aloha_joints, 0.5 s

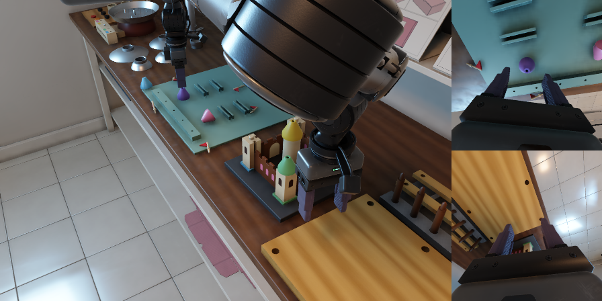R joints 71 72 -107 123 -62 -23 40, 300 -340 221, 0 0 -100, -99 -11 0, 57. L joints 39 84 -119 109 -10 -24 -86, 105 463 83, 0 0 -100, -5 -100 0, 68. Torso joints 706. Base. Camera 67 -816 748, 11 78 -61, 98 -17 -4
[0.673, 1.471, -2.076, 1.907, -0.181, -0.413, -1.495, 0.72, 1.241, 1.251, -1.872, 2.139, -1.082, -0.407, 0.691, 0.61, 0.706, 0.000, 0.000, 0.000]

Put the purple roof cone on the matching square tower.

[0.650, 1.426, -2.082, 1.855, -0.151, -0.400, -1.487, 0.72, 1.241, 1.250, -1.872, 2.138, -1.082, -0.407, 0.692, 0.61, 0.706, 0.000, 0.000, 0.000]
